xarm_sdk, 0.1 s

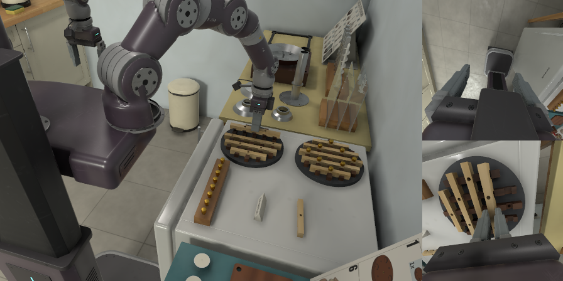R 440 -433 63, -11 0 -99, 99 -2 -11, 14. L 387 147 231, 0 0 -100, 0 -100 0, 94. Base. Camera -475 -504 704, 76 19 -62, 27 -96 3
right.set_servo_cartesian([439.6, -432.6, 63.1, -173.8, 0.0, 88.7])
right.set_gripper_position(122)
left.set_servo_cartesian([387.0, 146.8, 231.3, -180.0, 0.1, 0.0])
left.set_gripper_position(850)
base.move(0.0, 0.0, 0.0)

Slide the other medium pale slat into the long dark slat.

right.set_servo_cartesian([439.6, -433.8, 59.9, -174.2, -0.2, 88.7])
right.set_gripper_position(1)
left.set_servo_cartesian([387.1, 146.9, 231.2, -180.0, 0.0, 0.0])
base.move(-0.1, -0.1, 0.0)
